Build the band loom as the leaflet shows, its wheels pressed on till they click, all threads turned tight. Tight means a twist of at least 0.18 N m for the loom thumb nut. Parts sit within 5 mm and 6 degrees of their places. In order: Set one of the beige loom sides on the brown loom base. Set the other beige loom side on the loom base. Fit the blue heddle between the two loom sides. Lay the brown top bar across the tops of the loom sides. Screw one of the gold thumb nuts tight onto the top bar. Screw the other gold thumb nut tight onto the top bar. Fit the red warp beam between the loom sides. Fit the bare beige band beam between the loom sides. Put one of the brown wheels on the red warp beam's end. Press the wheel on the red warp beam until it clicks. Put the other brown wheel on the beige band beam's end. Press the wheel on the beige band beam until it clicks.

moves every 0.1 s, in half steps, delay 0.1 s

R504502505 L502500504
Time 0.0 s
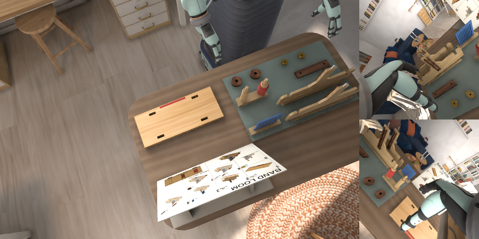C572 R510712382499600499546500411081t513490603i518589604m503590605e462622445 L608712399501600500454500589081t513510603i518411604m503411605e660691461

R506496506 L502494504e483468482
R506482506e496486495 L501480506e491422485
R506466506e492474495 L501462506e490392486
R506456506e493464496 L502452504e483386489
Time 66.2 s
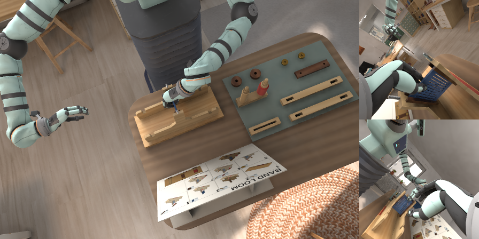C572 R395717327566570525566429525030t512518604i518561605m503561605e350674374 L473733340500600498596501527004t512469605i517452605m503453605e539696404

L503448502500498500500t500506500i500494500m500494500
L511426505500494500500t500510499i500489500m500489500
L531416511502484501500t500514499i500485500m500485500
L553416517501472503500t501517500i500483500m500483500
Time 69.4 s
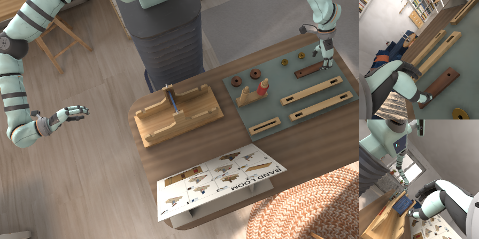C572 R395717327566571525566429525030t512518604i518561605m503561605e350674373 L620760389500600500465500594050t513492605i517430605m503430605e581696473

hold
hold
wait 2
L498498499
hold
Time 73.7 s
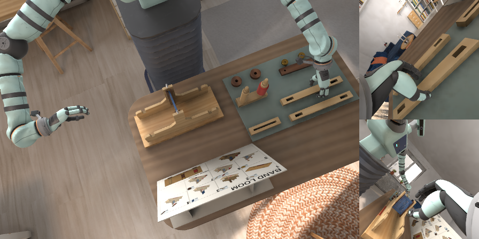C572 R395717327566571525566429525030t512518604i518561605m503561605e350674373 L617772363500600500466500594042t513487605i517433605m503432605e573702442

hold
Lm500499500
L498498503
hold
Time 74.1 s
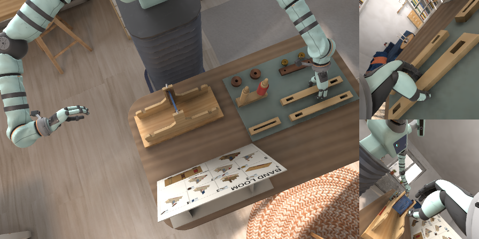C572 R395717327566571525566429525030t512518604i518561605m503561605e350674373 L617775363500600500466500594043t513488605i517433605m504433605e571702440

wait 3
L501498503
hold
L501498503
hold
hold
Lt500495500i500505500m500505500
hold
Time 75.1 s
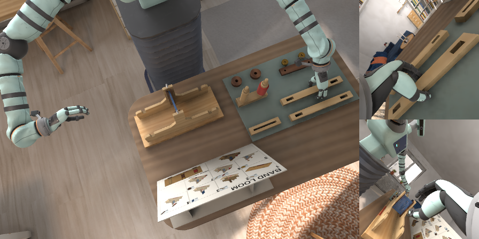C572 R395717327566571525566429525030t512518604i518561605m503561605e350674373 L617775363500600500466500594044t512489605i517432605m503432605e572702440

Lt500495500m500505500
Lt500495500i500505500m500505500
Lt500495500i500505500m500505500
Lt500495500i500505500m500505500
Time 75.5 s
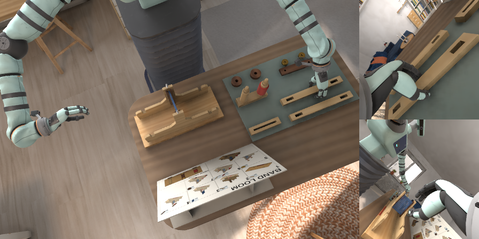C572 R395717327566571525566429525030t512518604i518561605m503561605e350674373 L617775363500600501466500594034t512484605i517437605m503438605e572702440

L501500503t500494500i500505500m500505500
Lt500494499i500505500m500505500
Lt500498499i500505500m500505500
Lt500496499i500502499m500501499
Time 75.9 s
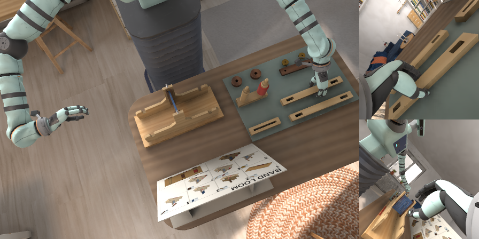C572 R395717327566570525566429525030t512518604i518561605m503561605e350674373 L617774363500600501466500594026t513481605i517443606m503443606e572702439

Lt501491498i500504499m500502499
Lt501486497i500505498m500502499
Lt501485497i500506499m500503499
Li500506498
Lt501487497
Lt501488497i500507498m500504498
hold
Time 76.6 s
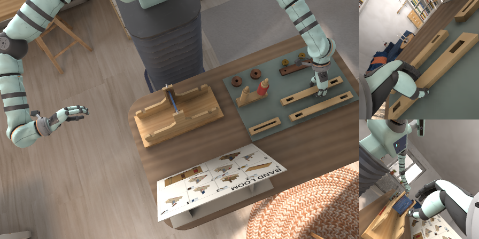C572 R395717327566571525566429525030t512518604i518561605m503561605e350674373 L617775363500600500466500594024t513480605i518444605m503443605e571702440

L499494502
L498488503
L496470502500504500500
L492444502498510499500
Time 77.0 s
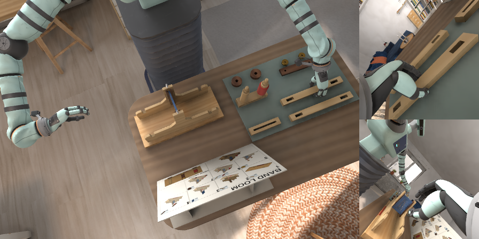C572 R395717327566571525566429525030t512518604i518561605m503561605e350674373 L617774363500600501466499594024t513479604i518443605m503443605e572702441

L478420500497520501500
L461406498499532502500m500502500
L446400496500540500500t500497500
L447418494502534501500t499504503i500499502m500502502
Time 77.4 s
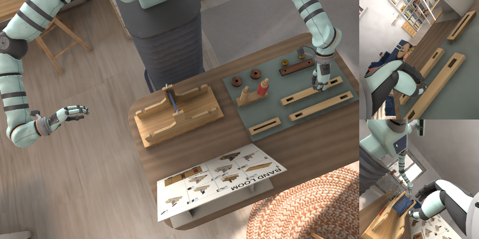C572 R395717327566571525566429525030t512518604i518561605m503561605e350674374 L611756362501600500484500599007t514468602i517450603m503447604e578699449

L471460498501518503500t499504503
Lt499501502i500500502m500503501
L499498502t500497500i500504500m500505500
Lt500495500i500505500m500505500
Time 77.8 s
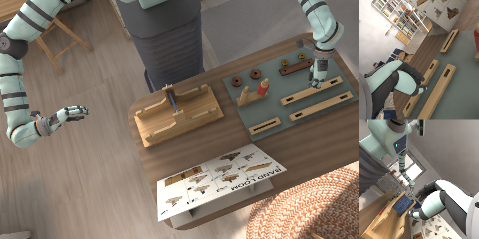C572 R395717327566571525566429525030t512518604i518561605m503561605e350674373 L605749361501600500496500600009t513471605i517450606m503450605e580696452

L501496503t500495500i500506500m500505500
L501496506t500504500i500498500m500497500
L498498518500498500500t500511500i500490500m500490500
L496498536500494500500t500517500i500483500m500484500
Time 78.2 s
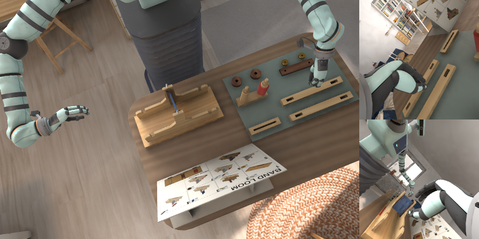C572 R395717327566571525566429525030t512518604i518561605m503561605e350674373 L605748362500600500496500600003t513469605i517453606m503452605e580696453

L496500566501486503500t500519500i500481500m500482500
L495506592501480503500t500516500i500484500m500484500
L497518600499476502500
L499532594500474500500
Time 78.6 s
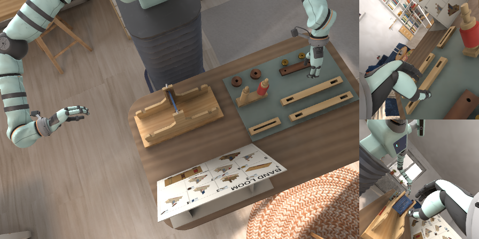C572 R395717327566571525566429525030t512518604i518561605m503561605e350674373 L604750378500600500484500599043t513488605i517433606m503433606e582695468

L500540571500480500500
L500542545500488500500
L500534522
L500522507
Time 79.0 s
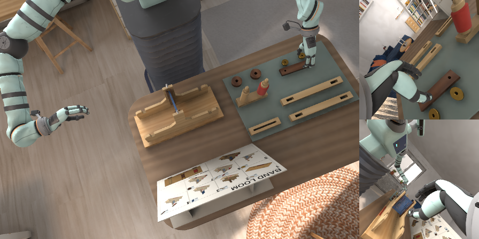C572 R395717327566571525566429525030t512518604i518561605m503561605e350674373 L604759391500600500471500596049t513492605i518430606m503430605e580696482

L501510503
hold
hold
L499504502t500497500i500502500m500503500
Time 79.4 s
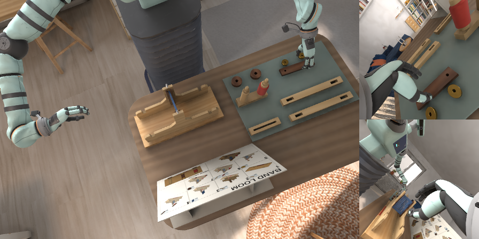C572 R395717327566571525566429525030t512518604i518561605m503561605e350674373 L604761392500600500471500596049t513492605i518430606m503429605e579697482

L500514500t500495500m500501500
L502528501500498500500t500491499i500504499m500503499
L501538503t500499500i500500499m500501500
L501540503i500501500
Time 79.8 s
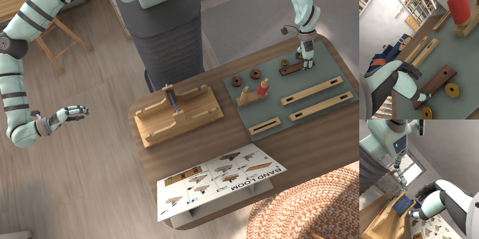C572 R395717327566571525566429525030t512518604i518561605m503561605e350674373 L604766392499600500470500595041t513486604i517433605m503432605e578700481

L499538502i500499500
L499528502
L500516500
L500506500
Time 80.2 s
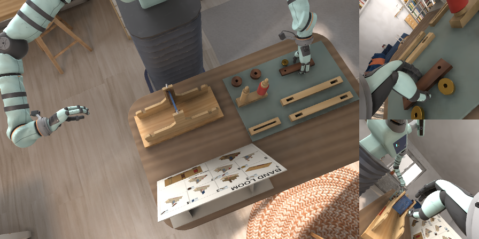C572 R395717327566571525566429525030t512518604i518561605m503561605e350674373 L604774392499600500470500595044t513488605i517432605m503432605e576704478

hold
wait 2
Lt500496500i500503500m500503500
Lt500495500i500505500m500505500
Lt500495500
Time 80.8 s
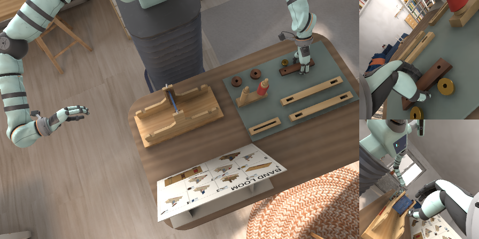C572 R395717327566571525566429525030t512518604i518561605m503561605e350674373 L604775391500600500470500595042t513487605i517433605m503433605e575704478

Lt500495500i500505500m500505500
Lt500495500i500504500m500505500
L501500503i500504500m500505500
Lt500495500i500504500m500505500
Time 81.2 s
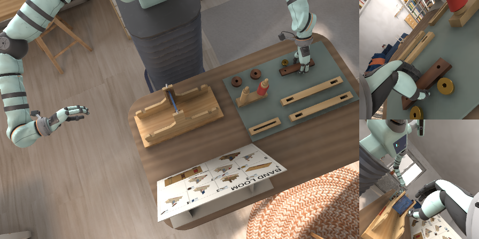C572 R395717327566571525566429525030t512518604i518561605m503561605e350674373 L604775392500600500470500595032t513484605i517439605m503439605e575704478

Lt500494500i500504500m500505500
Lt500498499i501500500m500501500
Lt500493498i500502499m500501499
Lt501489497i500504499m500502499
Lt501487497i499506499m500503499
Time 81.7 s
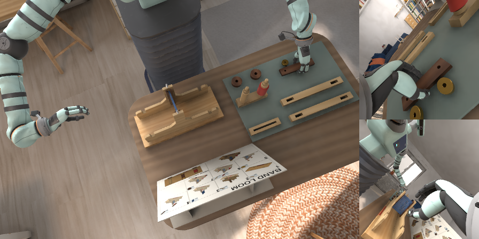C572 R395717327566571525566429525030t512518604i518561605m503561605e351674373 L604775392500600500470500595029t513483605i518441605m503441605e575704478

Lt501489498
Lm500504499
hold
hold
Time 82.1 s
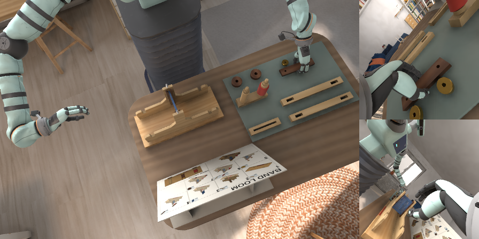C572 R395717327566571525566429525030t512518604i518561605m503561605e350674373 L604775392500600500470500595028t513481604i517441605m503441605e575704478

L501492503
L499480502
L494458498500502500500
L486436496500504500500
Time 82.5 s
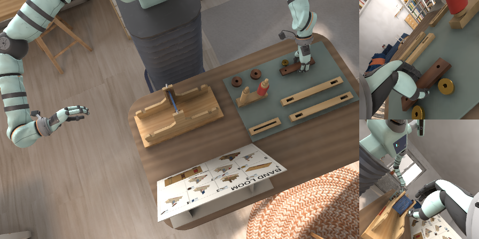C572 R395717327566571525566429525030t512518604i518561605m503561605e350674373 L604772392500600500470500596028t513481604i517441605m503441605e576703479

L467416488501512498500
L449402484501522498500e522460510
L430400476502534501500
L415404469501542503500
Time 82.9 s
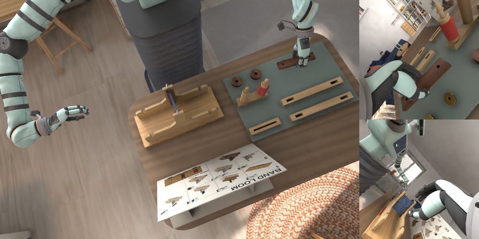C572 R395717327566571525566429525030t512518604i518561605m503561605e350674373 L595753388501600501483499598028t513481604i517441605m503441605e580696482

L408410465501546503500
L401416462501548503500
L394424461501546503500
L393428460501542503500t499490498i500507498
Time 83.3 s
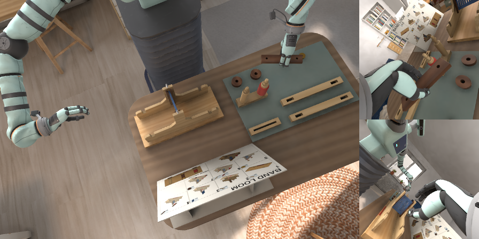C572 R395717327566571525566429525030t512518604i518561605m503561605e351674373 L574734380501600501517499599028t513481604i517441605m503441605e585687476

L388430459501542503500e504498424
L387434458501542503500e497504412
L385440457501540503500e491502404
L383444456501540503500e482498395
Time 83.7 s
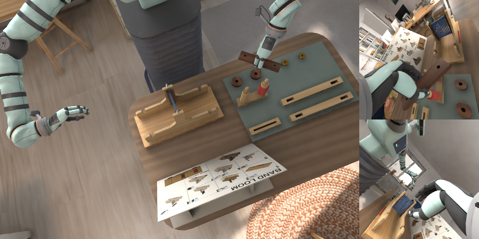C572 R395717327566571525566429525030t512518604i518561605m503561605e350674373 L550720371501600502547498588028t512481604i517441605m503441605e586686460

L383448456499542502500e472498389
L382450455499542502500
L381456456501542503500
L381460456500544504500
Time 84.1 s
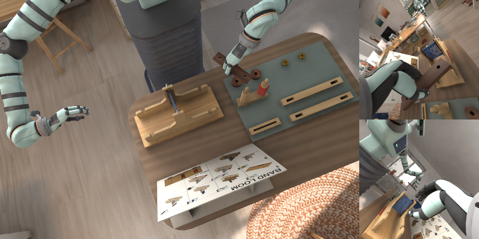C572 R395717327566571525566429525030t512518604i518561605m503561605e350674373 L524710360501600502572498569028t512481604i517441605m503441605e581685436

L379466455498544503500
L379474455497540501500e415494400
L381484456498532503500
L384498459498524503500
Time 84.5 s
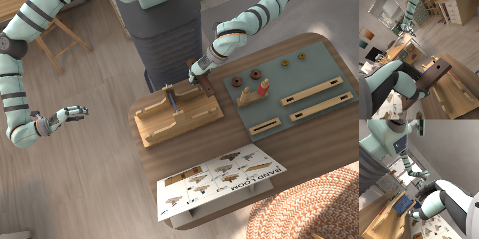C572 R395717327566571525566429525030t512518604i518561605m503561605e350674374 L496704350501600502590498543028t512481604i517441605m503441605e565682412

L400516464496514502500t502490498i500506499
L421532471
L448542481496500502500
L472542492
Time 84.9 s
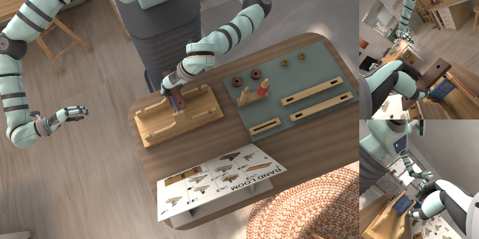C572 R395717327566571525566429525030t512518604i518561605m503561605e350674374 L476709342500600501594499534028t513481604i517441605m503441605e547682400

L489532498
L499520502
hold
hold
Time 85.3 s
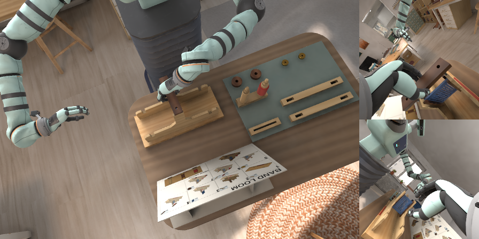C572 R395717327566571525566429525030t512518604i518561605m503561605e350674374 L473716341500600501594500535028t513481604i517441605m503441605e543687400

hold
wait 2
L503496502
hold
hold
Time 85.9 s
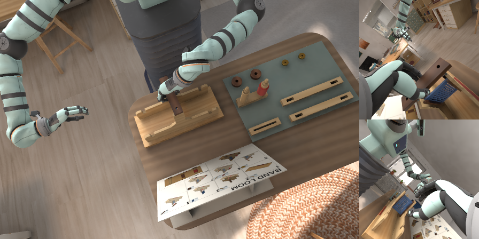C572 R395717327566570525566429525030t512518604i518561605m503561605e350674374 L473716341499600500594500535028t513481604i517441605m503441605e543687400

hold
L501500503500502500500
L502502501
L502504501501502498500
L502508501503504499500
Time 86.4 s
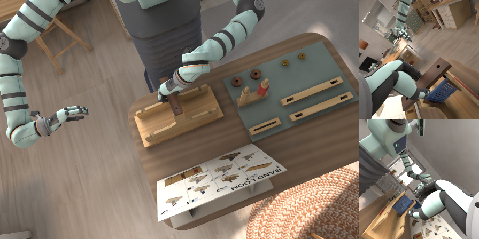C572 R395717327566570525566429525030t512518604i518561605m503561605e350674374 L473717340500600501594500534028t513481604i517441605m503441605e543687400

L502510501
L502508504
L502504504
L502502504
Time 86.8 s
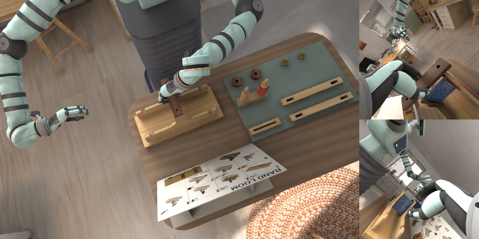C572 R395717327566570525566429525030t512518604i518561605m503561605e350674374 L473719340500600502595500532028t513481604i517441605m503441605e542688400

Lt500490498m501504499
L501498503
hold
hold
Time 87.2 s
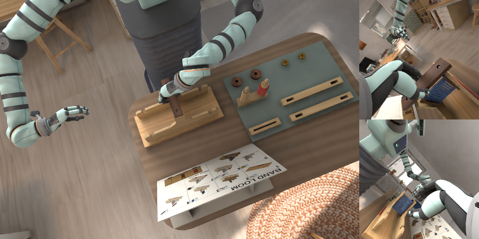C572 R395717327566571525566429525030t512518604i518561605m503561605e350674374 L473720340500600502595500532028t513481604i517441605m504441605e542688401

L501502503501500498500
L502508504500500496500
L502514504500500496500
L501516503502500497500
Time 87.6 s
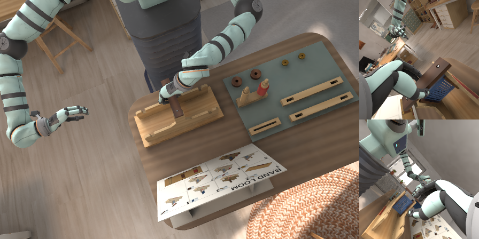C572 R395717327566570525566429525030t512518604i518561605m503561605e350674374 L473721340502600502595497532028t513481604i517441605m504441605e541688400

L501512503502500497500
L501506503
L501502503
hold
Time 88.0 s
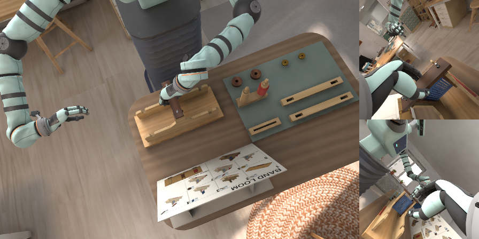C572 R395717327566570525566429525030t512518604i518561605m503561605e350674374 L473724340504600504594495532028t513481604i517441605m504441605e540689400

hold
R517494504t500505500i500496500m500495500 L502500504498500499500t500495499i500503499m500502499
R534492506 Lt500501500i500501500m500501500
R559488507 Li500499500m500499500
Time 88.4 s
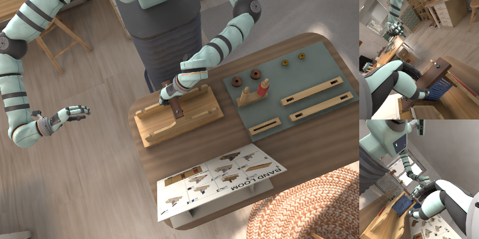C572 R397717327566571525566429525027t512520604i518559605m503559605e350674374 L473724340504600503594495533028t513482604i517441605m504441605e540689400

R584484509t500504500i500496500m500495500 L502496501t500501500i500498500m500498500
R602482511t500503500i500496500m500495500 L503486502t500502500i500497500m500497500
R611480512t500503500i500496500m500495500 L504470505502498501500t500503500i500497500m500497500
R614480511t500503500i500496500m500495500 L512450508501494503500t500505500i500495500m500494500
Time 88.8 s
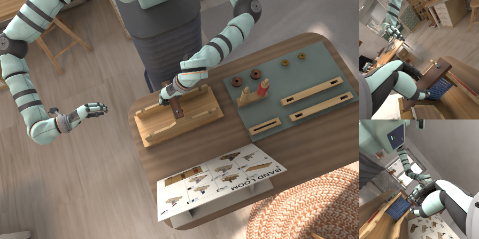C572 R416714329566571526566429525017t513524604i518555605m503553605e351674373 L474723340504600503594495533033t513484604i517438605m504439605e540689400

R612480510t500503500i500496500m500495500 L526434512499488502500
R602480511t500504500i500496500m500495500 L551432524501480503500e554480516
R589482510t500504500i500496500m500495500 L580440535500474504500t500501500
R566486509t500504500i500496500m500495500 L604458545500472504500i500499500
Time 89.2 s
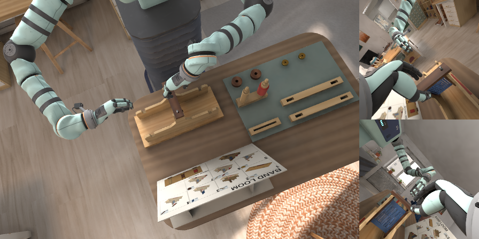C572 R440711330566571526566429525008t513528604i518550605m503547605e356677369 L482710344502600503590497544042t513488604i518434605m504433605e548684401

R541492507t500504500i500496500m500495500 L617478554501472503500
R518494505t500504500i500495500m500497500 L621494559502474501500
R505496503t500504500i500495500 L621504559502478501500e579508596
Rt500504500i500496500 L621512559502478501500e568510605
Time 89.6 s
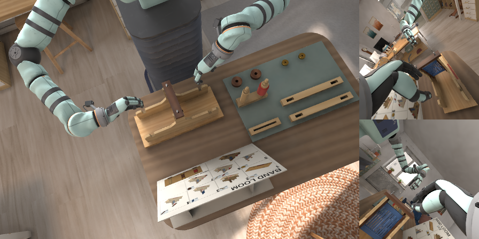C572 R447709331566571525566429525000t513532604i518545605m503542605e360678366 L508706355499600503579499561042t513488604i518434605m504433605e570683418

Rt500504500i500497500 L621518559502480501500e560504610
Rt501510496i499493497m500496498 L621524559502480501500e549498612
Rt503525487i498482491m501491495 L621528559502480501500e539496613
Rt504530483i497478488m501489494 L621530559501480498500e528494611
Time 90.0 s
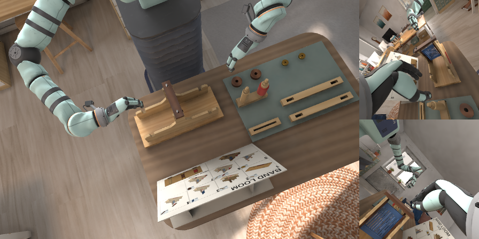C572 R447709331566570525566429525000t513536604i518542605m503541605e360678366 L534710368497600502568500573042t513488604i518434605m504433605e583684442

Rt503521489i498484492m500493496 L620534558501480498500
Rt502511495i499490496m498497499 L620538558501480498500
Rt501502499i500497499m499500500 L618542557501480498500
Rt501497500i499500500m500502501 L615546557501478498500
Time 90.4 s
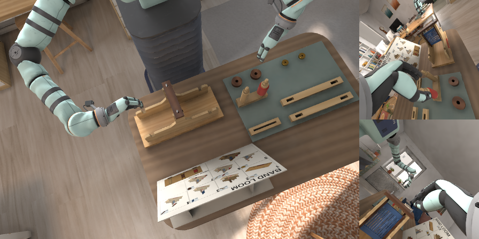C572 R447709331566571525566429525000t512539603i519541605m503540604e360678366 L560718380497600502556500583042t513488604i518434605m504433605e588682466

Rt500498500i499500500 L614550556499478497500
L612554555499476497500e487512558
L609560556499474497500
L604568553500474496500
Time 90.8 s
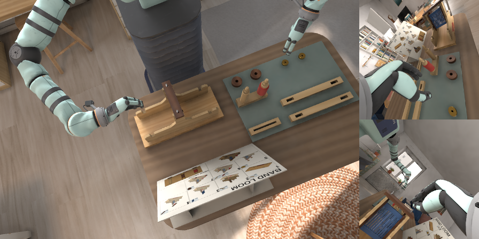C572 R447709331566571525566429525000t512536603i518543606m503541605e360678366 L585730392497600501541501591042t513488604i518434605m504433605e587681482

L598576551500472496500
Rm500499500 L583584544500474496500
Ri500498499 L569588537500478496500
L547580528499484494500
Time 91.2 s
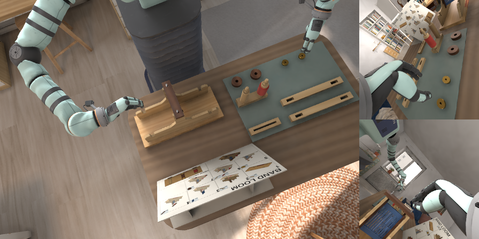C572 R447709331566571525566429525000t512536603i518543606m503541605e360678366 L605747402498600500523500597042t513488604i518434605m504433605e583688487

Rm501500499 L524568518499490497500
L511548509
L502526504
L501510503
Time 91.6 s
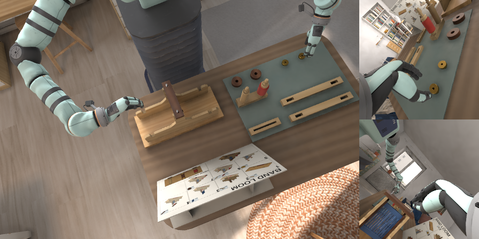C572 R448709331566571525566429525000t512536603i519542605m504541605e360678366 L611761405499600500517500599042t513488604i518434605m504433605e579697485

Rm500499500 L499502502499500497500
hold
Rt500502500
hold
Ri499498500
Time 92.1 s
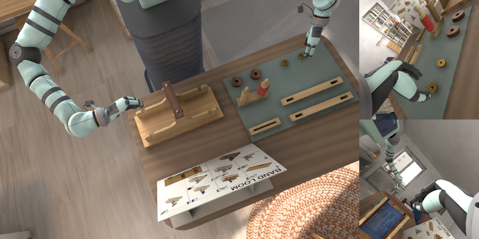C572 R447709331566571525566429525000t512536603i519543605m504541605e360678366 L611762405500600500516500599042t513488604i518434605m504433605e578698485

L497496501
hold
hold
Ri500497499
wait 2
L497504501t500498500
L497514501t500494500i500503500m500502500
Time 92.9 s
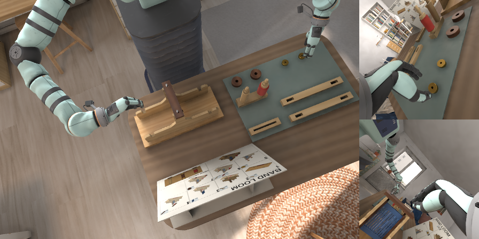C572 R447709331566571525566429525000t512536604i519542606m504541605e360678366 L611762405500600500516500599042t513488604i518434605m504433605e578697485

L500524500t500498500i500502500
L500532500t500497500m500501500
L498536499t500494499i500504500m500503500
L499534502t500499500i500501500m499500500
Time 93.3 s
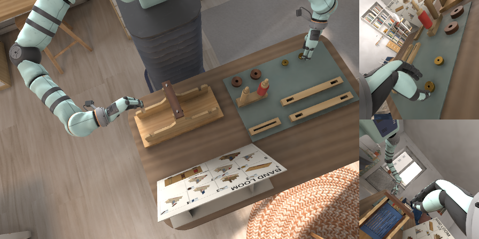C572 R447709331566571525566429525000t512536604i519542606m504541605e360678366 L611768404500600500517500599037t513485604i518435605m504435605e577701483

L499524502t500501500m500501500
L499514502
hold
hold
